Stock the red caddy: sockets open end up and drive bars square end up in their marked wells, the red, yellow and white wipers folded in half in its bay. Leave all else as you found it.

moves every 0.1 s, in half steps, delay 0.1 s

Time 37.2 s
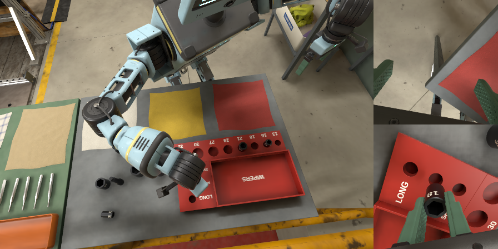C565 R494670268500600500430500571025e429625309 L608647370499600500416499445110e637610439

R589500550500494500500
R589500550500494500500
R589502550500494500500
R589500550500496500500
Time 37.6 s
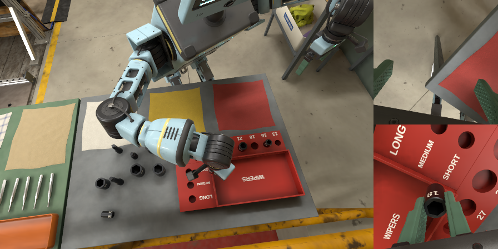C565 R517670281500600500426500568025e445622307 L608647370499600500416499445110e637610439

R589500550500496500500
R589500550500494500500e573490501
R589502550500494500500e576488506
R589500550500494498500e580492508
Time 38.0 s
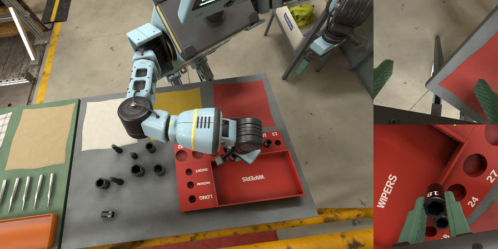C565 R534671290500600500424500565025e457620306 L608647370499600500416499445110e637610439

R583500547500494498500e575494511
R575502544500496500500
R561504535500496500500
R546510527
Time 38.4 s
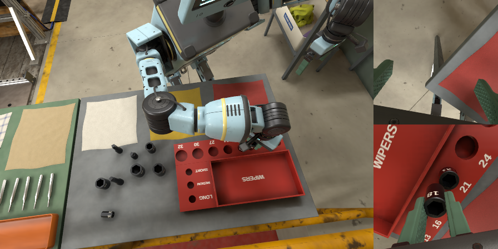C565 R552671301500600500422500562025e474619309 L608647370499600500416499445110e637610439

R528522515
R515534507
R506536503
R500530500
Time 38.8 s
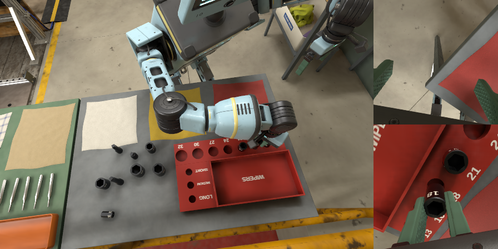C565 R558678304500600500421500561025e481623310 L608647370499600500416499445110e637610439

R498516500
hold
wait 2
R500502500
R502504500
